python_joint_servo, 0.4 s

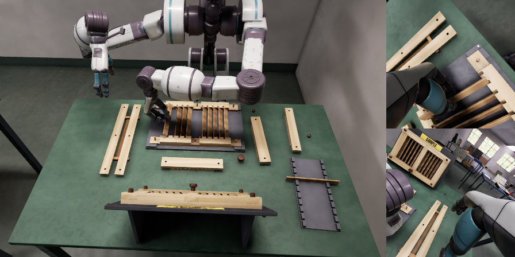R joints 32 70 37 134 77 -100 30, 501 -459 279, 0 0 -100, 100 0 0, 119, tips 21 -14 152, 30 130 154, 6 130 155. L joints 118 -3 -94 101 80 -94 12, 496 -220 53, 12 67 -73, -5 74 67, 0, tips 21 -48 153, 34 -67 155, 10 -69 154. Torso joints 376. Base. Camera 1409 -53 1055, -64 -2 -76, -3 100 0
right.servo_j([0.557, 1.218, 0.650, 2.331, 1.347, -1.751, 0.523])
right.gripper.move(0.119)
right.move_thumb(0.021, -0.014, 0.152)
right.move_index(0.030, 0.130, 0.154)
right.move_middle(0.006, 0.130, 0.155)
left.servo_j([2.057, -0.053, -1.635, 1.764, 1.395, -1.648, 0.207])
left.gripper.move(0.000)
left.move_thumb(0.021, -0.048, 0.153)
left.move_index(0.034, -0.067, 0.155)
left.move_middle(0.010, -0.069, 0.154)
torso.move(0.376)
base.move(0.000, 0.000, 0.000)

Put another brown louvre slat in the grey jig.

right.move_thumb(0.021, -0.013, 0.152)
left.servo_j([2.055, -0.046, -1.643, 1.792, 1.375, -1.641, 0.215])
left.move_thumb(0.025, -0.065, 0.147)
left.move_index(0.032, -0.058, 0.151)
left.move_middle(0.009, -0.061, 0.150)
